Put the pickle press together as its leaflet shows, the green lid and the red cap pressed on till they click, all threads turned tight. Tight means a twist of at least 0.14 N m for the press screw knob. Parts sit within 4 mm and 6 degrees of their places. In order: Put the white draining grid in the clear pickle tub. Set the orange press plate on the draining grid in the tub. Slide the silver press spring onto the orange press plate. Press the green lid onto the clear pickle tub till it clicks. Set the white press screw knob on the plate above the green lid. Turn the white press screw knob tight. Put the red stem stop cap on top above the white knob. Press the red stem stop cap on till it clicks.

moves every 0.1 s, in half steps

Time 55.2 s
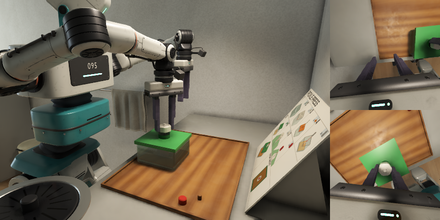C516 R499572430500600500407500464046e459494367 L520556485500600500459500409064e492501553

R500504500502612501500
R498504499500612500500e494474511
R500504500500612503500
R500504500502610501500
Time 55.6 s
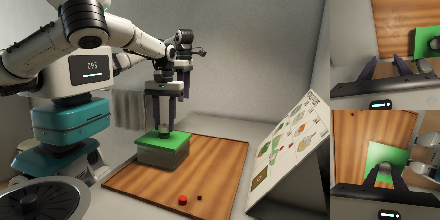C516 R499572430500600500407500536046e457489369 L520556485500600500460500409064e492501553

R498504499502610501500
R500504500502612501500e493474515
R499504502502612501500
R499504502502610501500
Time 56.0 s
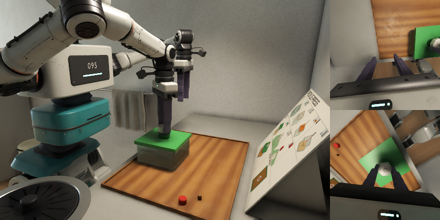C516 R499572430500600500474500596046e456483372 L520556485500600500459500409064e492501553

R499504502502610501500
R500504500502612501500
R500504500502612501500e488470524
R500504500502610501500
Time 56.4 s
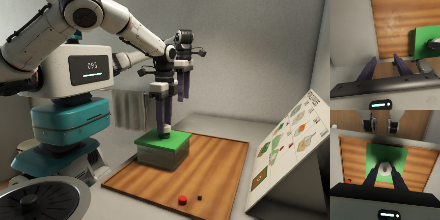C516 R499572430500600500554500584046e453478376 L520556485500600500459500409064e492501553

R499504502500610500500
R499504502500610500500
R500504500500612500500
R500504500500604500500
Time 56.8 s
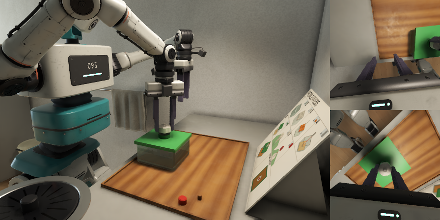C516 R499573430500600500599500517046e451472383 L520556485500600500459500409064e492501553

R500504500500564500500
R500504500500522500500
hold
hold
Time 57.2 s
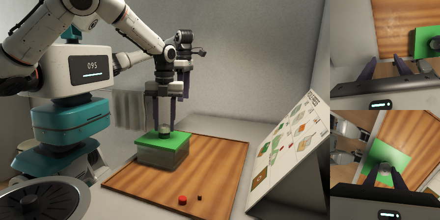C516 R499573430499600500599501488046e449470385 L520556485500600500459500409064e492501553

R500504500501500498515
hold
hold
R500504500500498500500
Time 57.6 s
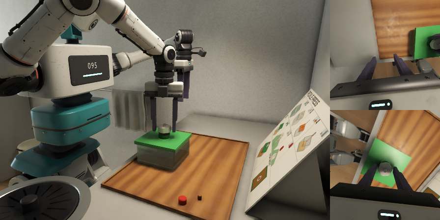C516 R498573430500600500599500487061e449470385 L520556485500600500459500409064e492501553

hold
hold
R502498501500474500500
R500496500500430500500
R500498500500400500500
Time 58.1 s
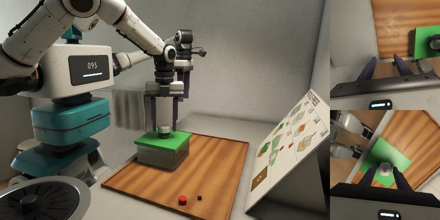C516 R499573430500600500599500512061e450472383 L520556485500600500459500409064e492501553

R500500500501392498500
R500500500501390498500
R500500500500388500500
R500500500500390500500
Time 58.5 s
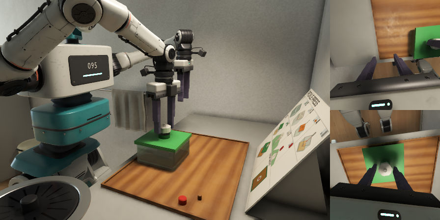C516 R498573430500600500566500575061e454478376 L520556485500600500459500409064e492501553

R500500500500390500500e509524479
R499500502500390500500
R500500500500390500500
R501502498500390500500
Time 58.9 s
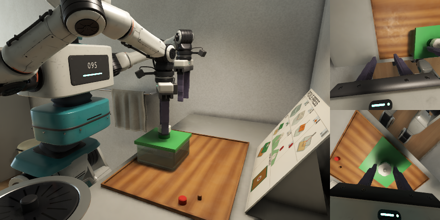C516 R498572430500600500479500598061e456484372 L520556485500600500459500409064e492501553

R500502500501390498500
R499500502501388498500
R500500500500388500500e505520491
R500500500500390500500
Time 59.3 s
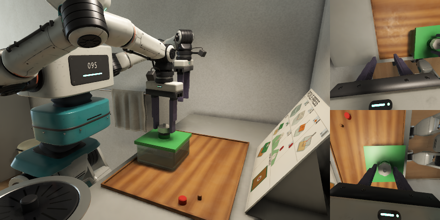C516 R498573430500600501419500558061e457489369 L520556485500600500459500409064e492501553

R500500500500390500500
R500500500500390500500
R502500501500390500500
R500500500500390500500
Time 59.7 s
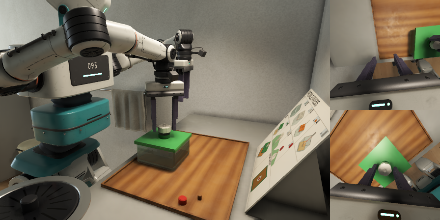C516 R499573430500600501405500469061e459495367 L520556485500600500460500409064e492501553

R498500499500388500500e504516495
R500502500500388500500
R500500500500390500500
R500500500500390500500
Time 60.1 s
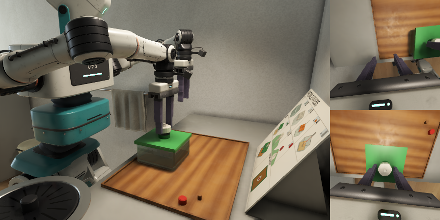C516 R499573430500600500459500409061e460499366 L520556485500600500459500409064e492501553

R500500500500390500500
R500500500501388498500e501510496
R500500500501388498500
R500500500498414499500
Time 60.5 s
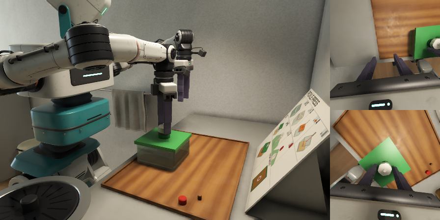C516 R498572430500600501540501408061e460502365 L520556485500600500459500409064e492501553

R500502500498460499500
R499500502500490500500
R500500500
R500500500500500500460
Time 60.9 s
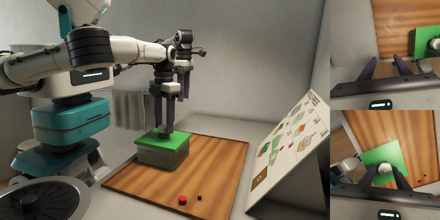C516 R498573430500600500556500417061e461503365 L520556485500600500459500409064e492501553

R500500500500500500460
R500500500500500500460
hold
R500500500500502500460
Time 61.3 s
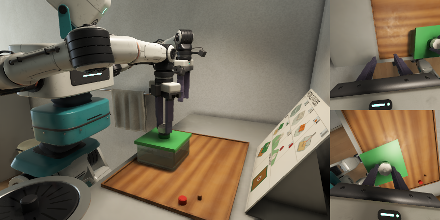C516 R498573430500600500556500417047e461503365 L520556485500600500459500409064e492501553

R500500500500502500490
R500500500500524500490
R500502500500568500490
R500504500500600500500
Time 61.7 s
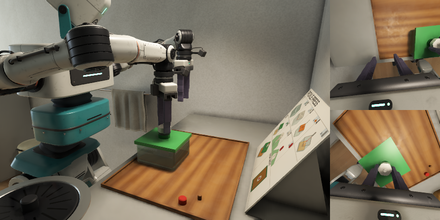C516 R498573430500600500535500406047e460502365 L520556485500600500459500409064e492501553

R500504500500610500500e498482506
R500504500499612502500
R500504500502612501500
R500504500500610500500
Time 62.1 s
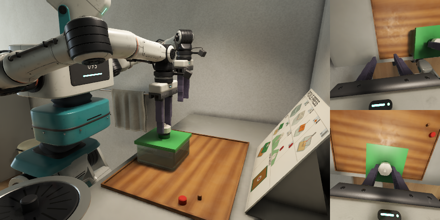C516 R498573430500600500445501416047e460499366 L520556485500600500459500409064e492501553

R500504500499610502500
R500504500502610501500e496478507
R500504500502612501500
R500504500502612501500
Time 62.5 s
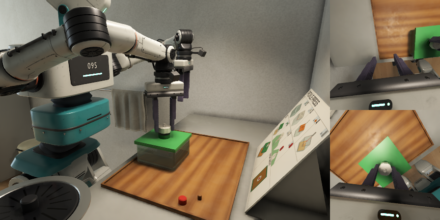C516 R499573430500600500401500484047e459494367 L520556485500600500459500409064e492501553

R500504500502610501500
R500504500502610501500
R500504500502612501500
R498504499502612501500e493474512
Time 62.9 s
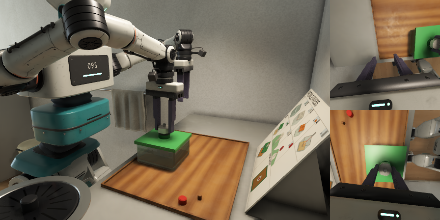C516 R499573430500600500416500554047e458490369 L520556485500600500459500409064e492501553

R498504499502610501500
R500504500502610501500
R500504500502612501500
R500504500502612501500
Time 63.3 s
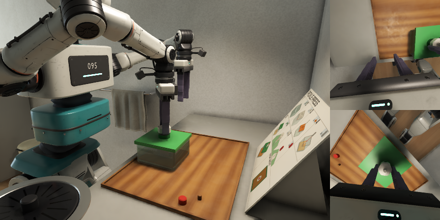C516 R499573430500600500494500600047e456484372 L520556485500600500460500409064e492501553

R499504502500610500500
R499504502502610501500e489470522
R499504502502610501500
R499504502500612500500
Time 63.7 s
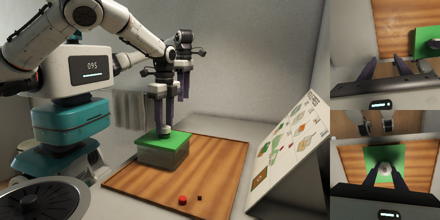C516 R499573430500600500570500572047e454478377 L520556485500600500459500409064e492501553

R499504502500612500500
R500504500500610500500
R500504500500610500500
R500504500500586500514
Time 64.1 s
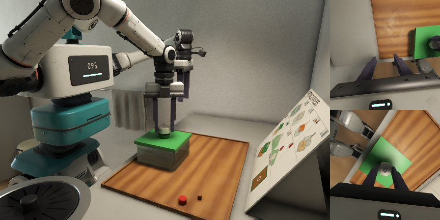C516 R498573430500600500600500506047e451472383 L520556485500600500459500409064e492501553

R500504500500542500500
hold
hold
hold
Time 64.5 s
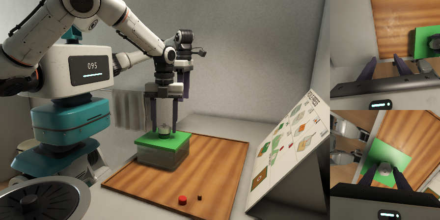C516 R499574430500600500599500487061e450471384 L520556485500600500459500409064e492501553

hold
hold
hold
R500498500500454500500
R500496500500408500500
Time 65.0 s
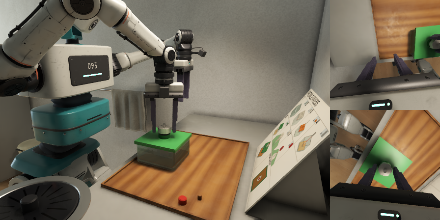C516 R498574430500600500599500511061e451472383 L520556485500600500460500409064e492501553

R500498500501390498500
R500500500501390498500
R500500500500390500500
R502500501500390500500
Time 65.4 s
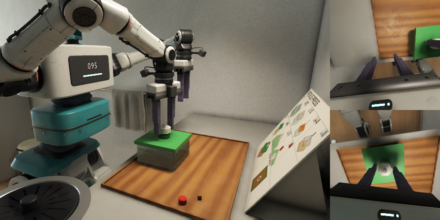C516 R498573430500600500558500581061e454478376 L520556485500600500459500409064e492501553

R500500500500388500500e511526481
R500500500500388500500
R500500500500390500500
R500502500501390498500
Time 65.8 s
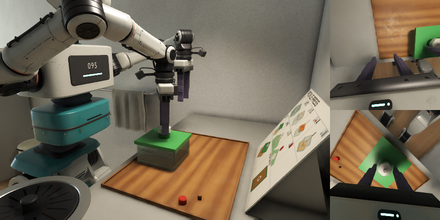C516 R499573430500600500479500598061e456485372 L520556485500600500459500409064e492501553

R500502500501390498500
R500500500500390500500e506522489
R500500500500390500500
R500500500500390500500
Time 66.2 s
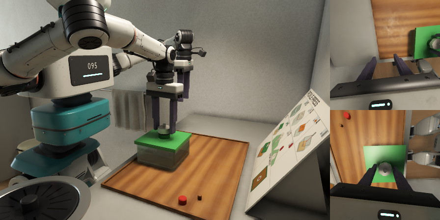C516 R498574430500600500413500550061e458490369 L520556485500600500460500409064e492501553

R498500499500390500500
R500500500500388500500
R500500500500388500500e504516495
R500500500500390500500
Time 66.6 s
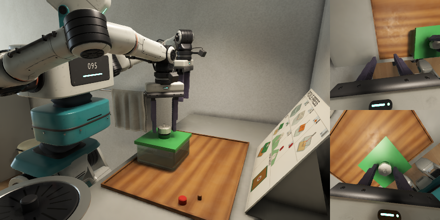C516 R499573430500600500405500469061e459495367 L520556485500600500459500409064e492501553

R500500500500390500500
R500502500500390500500
R500500500500390500500
R500500500500388500500
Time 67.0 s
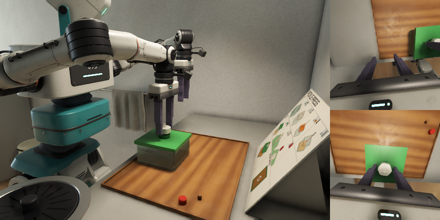C516 R498573430500600500459500409061e460500366 L520556485500600500459500409064e492501553

R500500500500388500500e501510496
R500500500500390500500
R499500502500390500500
R500500500500396500500
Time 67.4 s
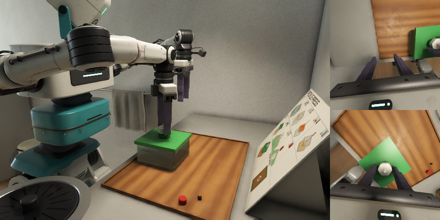C516 R498573430500600500530500405061e461503365 L520556485500600500459500409064e492501553

R500500500501436498500
R500500500500478500500
R500500500500496500500
R502500501500500500460
R500500500500500500460
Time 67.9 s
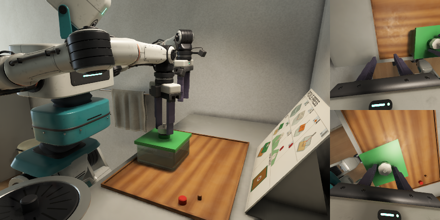C516 R499573430500600501556501417061e461504365 L520556485500600500459500409064e492501553

R500500500500500500460
hold
R500500500500502500460
R500500500500500500490
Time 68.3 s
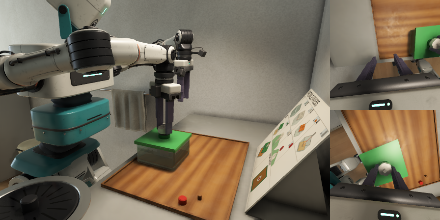C516 R498573430500600501556501417046e461504365 L520556485500600500459500409064e492501553

R500500500500508500490
R500502500500546500490
R500504500500588500500
R500504500500608500500e497482503
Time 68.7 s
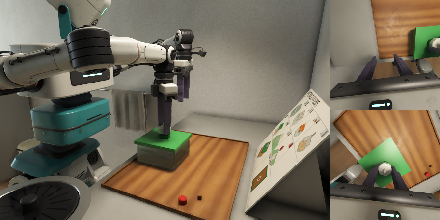C516 R498573430500600501525501403046e461503365 L520556485500600500459500409064e492501553

R500504500500610500500
R500504500499610502500
R500504500499612502500
R500504500500612500500
